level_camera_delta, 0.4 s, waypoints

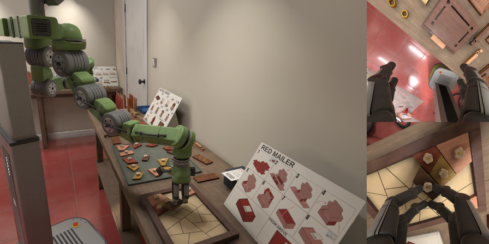R 11 577 830, 0 100 0, -13 0 99, 16, tips 18 -16 147, 18 16 147, -18 7 145, -18 -8 145. L -671 430 1842, 0 100 0, 90 0 -43, 126, tips 18 74 147, 18 -74 147, -18 -74 147, -18 74 147. Base. Camera 640, 1 30 95, 100 -4 0

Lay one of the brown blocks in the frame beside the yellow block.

R500514500500498500485t500506498i500491497m500499500r500501500 L500500500 B500500500
